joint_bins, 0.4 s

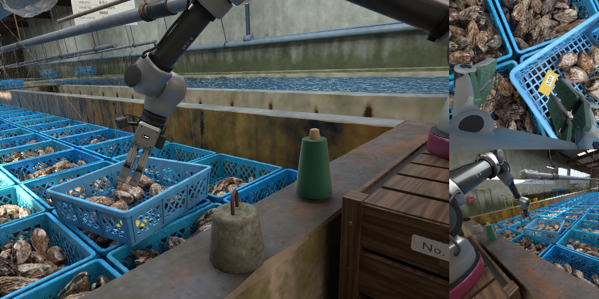R joints -30 57 75 27 25 135, 937 290 344, 28 38 -88, 80 -60 -1, 89. Camera 192 666 619, 69 -67 -27, -71 -70 -6

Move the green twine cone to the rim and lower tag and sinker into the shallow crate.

117 93 174 162 125 75 251
